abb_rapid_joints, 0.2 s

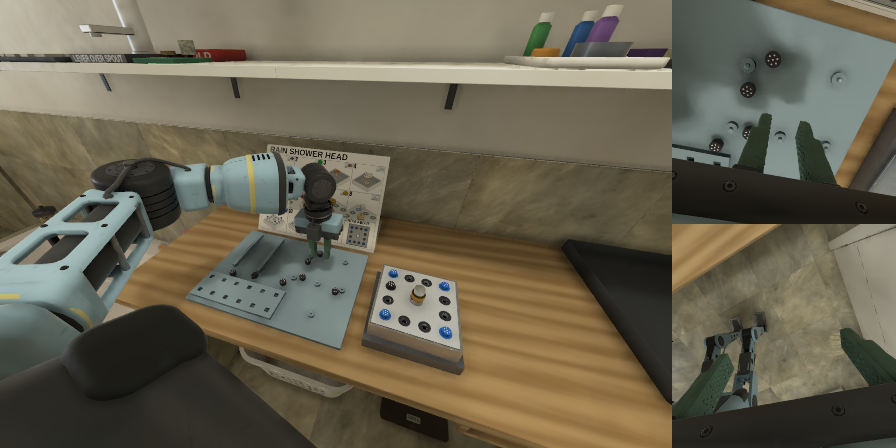R joints 30 115 17 123 -55 96 -143, 315 -386 316, 0 0 -100, 0 -100 0, 110. L joints 115 51 -101 89 92 -82 52, 540 331 82, 0 0 -100, 26 -97 0, 26. Torso joints 448. Base. Head 32 36. Camera 163 47 518, 69 43 -59, 53 -85 0
T_ROB_R: MoveAbsJ [29.7,114.9,17.0,123.3,-55.3,95.9,-142.9], vmax, fine, tool0;
T_ROB_R: g_MoveTo 110.0;
T_ROB_L: MoveAbsJ [114.7,51.3,-100.6,89.2,92.3,-81.8,52.3], vmax, fine, tool0;
T_ROB_L: g_MoveTo 26.4;
Set_torso [448.4];
Set_base [0.0,0.0,0.0];
Set_head [32.0,35.9];

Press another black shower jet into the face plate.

T_ROB_R: MoveAbsJ [29.5,114.9,16.9,123.3,-55.4,95.9,-143.0], vmax, fine, tool0;
T_ROB_L: MoveAbsJ [113.3,54.3,-101.1,86.9,91.8,-80.4,47.5], vmax, fine, tool0;
